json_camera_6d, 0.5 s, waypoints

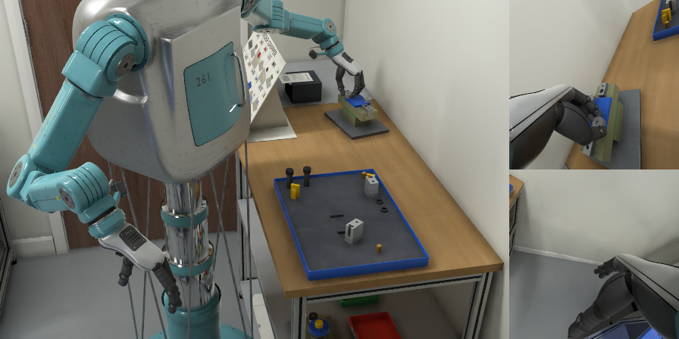R -189 217 1176, 1 85 52, 86 26 -44, 96, tips 15 -12 123, 21 106 124, 4 106 125. L 313 -256 2206, 1 86 52, -91 -21 36, 16, tips 16 -32 124, 24 -62 125, 6 -63 125. Base. Camera 1888, -1 -85 -52
{"right": {"position": [-0.189, 0.217, 1.176], "rotation": [0.509, -0.451, 0.733, 0.860, 0.258, -0.439], "gripper": 0.096, "thumb": [0.015, -0.012, 0.123], "index": [0.021, 0.106, 0.124], "middle": [0.004, 0.106, 0.125]}, "left": {"position": [0.313, -0.256, 2.206], "rotation": [-0.419, 0.473, -0.775, -0.908, -0.212, 0.361], "gripper": 0.016, "thumb": [0.016, -0.032, 0.124], "index": [0.024, -0.062, 0.125], "middle": [0.006, -0.063, 0.125]}, "base": [0.000, 0.000, 0.000]}

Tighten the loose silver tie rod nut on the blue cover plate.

{"right": {"position": [-0.188, 0.217, 1.176], "rotation": [0.509, -0.451, 0.733, 0.860, 0.258, -0.439], "gripper": 0.096, "thumb": [0.015, -0.012, 0.123], "index": [0.021, 0.106, 0.124], "middle": [0.004, 0.106, 0.125]}, "left": {"position": [0.313, -0.256, 2.206], "rotation": [-0.073, 0.519, -0.852, -0.997, -0.037, 0.064], "gripper": 0.021, "thumb": [0.016, -0.029, 0.124], "index": [0.024, -0.066, 0.125], "middle": [0.007, -0.066, 0.125]}, "base": [0.000, 0.000, 0.000]}
